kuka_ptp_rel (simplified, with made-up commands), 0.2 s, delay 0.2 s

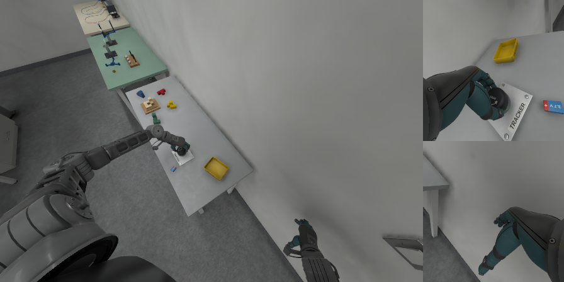R joints -12 48 -24 120 11 -57 46, 412 -267 122, -1 1 -100, 100 0 -1, 96, tips 15 -12 123, 21 106 124, 4 106 125, -13 107 122. L joints -5 56 -14 82 94 -49 -68, 428 448 71, -1 0 -100, -66 76 1, 50, tips 17 -14 124, 24 -79 125, 6 -79 125, -10 -42 56. Torso joints 507. Base. Head 37 59. Camera 214 41 875, 41 31 -86, 60 -80 0

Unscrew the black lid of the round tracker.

R: PTP_REL {A1 0.03, A2 0.01, A3 0.00, A4 -0.12, A5 0.02, A6 0.10, A7 -0.04}
L: PTP_REL {A1 -5.00, A2 -6.88, A3 7.65, A4 5.22, A5 -23.42, A6 -0.63, A7 26.64}
L: GRIP(34.8)
L: SET_thumb({thumb_x -1.1, thumb_y -0.3, thumb_z 0.3})
L: SET_ring({ring_x 0.0, ring_y -1.8, ring_z -1.5})
